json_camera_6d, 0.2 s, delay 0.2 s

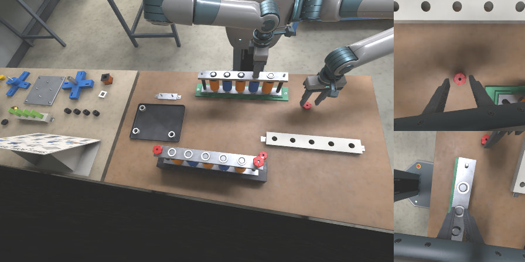R 260 -257 813, 16 39 91, -16 92 -36, 22. L 514 -130 843, 16 39 91, -99 5 15, 52. Base. Camera 844, -16 -38 -91
{"right": {"position": [0.260, -0.257, 0.813], "rotation": [0.975, 0.084, -0.208, -0.156, 0.919, -0.362], "gripper": 0.022}, "left": {"position": [0.514, -0.130, 0.843], "rotation": [-0.013, 0.921, -0.388, -0.987, 0.051, 0.154], "gripper": 0.052}, "base": [0.000, 0.000, 0.000]}

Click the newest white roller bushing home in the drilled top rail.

{"right": {"position": [0.261, -0.254, 0.820], "rotation": [0.974, 0.084, -0.208, -0.157, 0.919, -0.362], "gripper": 0.022}, "left": {"position": [0.514, -0.130, 0.843], "rotation": [-0.013, 0.921, -0.388, -0.986, 0.052, 0.155], "gripper": 0.052}, "base": [0.000, 0.000, 0.000]}
